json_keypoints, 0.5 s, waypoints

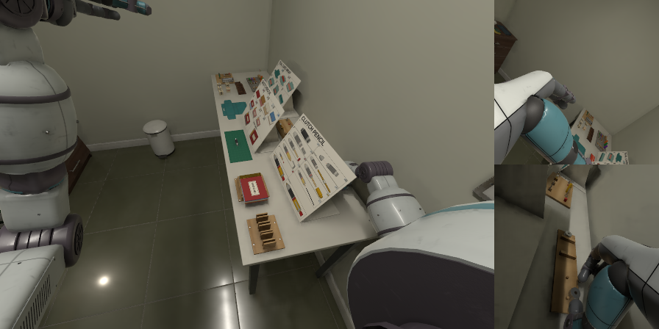R 472 -680 18, 3 -5 -100, 91 -42 5, 18, tips 24 31 134, 25 85 135, 9 54 92. L 717 18 692, 47 -83 -30, -86 -51 4, 119, tips 21 14 152, 30 -130 154, 6 -130 154. Base. Head -22 46. Camera 104 -30 748, 64 -26 -72, -38 -93 0
{"right": {"points": [467.8, -673.9, 138.0, 454.6, -671.8, 17.2, 489.3, -687.9, 19.2], "thumb": [24.0, 30.8, 133.7], "index": [25.3, 85.3, 135.2], "middle": [8.8, 53.9, 92.5]}, "left": {"points": [659.8, 117.5, 728.1, 656.8, -17.0, 694.6, 776.4, 53.6, 688.8], "thumb": [21.4, 13.5, 151.9], "index": [29.9, -129.6, 153.6], "middle": [5.8, -130.1, 154.5]}, "base": [0.0, 0.0, 0.000], "head": [-0.386, 0.803]}

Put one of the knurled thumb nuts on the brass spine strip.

{"right": {"points": [468.9, -674.5, 134.0, 457.3, -673.0, 13.4, 488.2, -687.3, 15.0], "thumb": [24.0, 34.8, 133.7], "index": [25.3, 81.3, 135.2], "middle": [8.8, 54.0, 92.6]}, "left": {"points": [659.1, 117.8, 728.6, 656.0, -16.8, 695.1, 775.6, 53.7, 689.3]}, "base": [-0.3, -0.5, 0.000], "head": [-0.388, 0.803]}
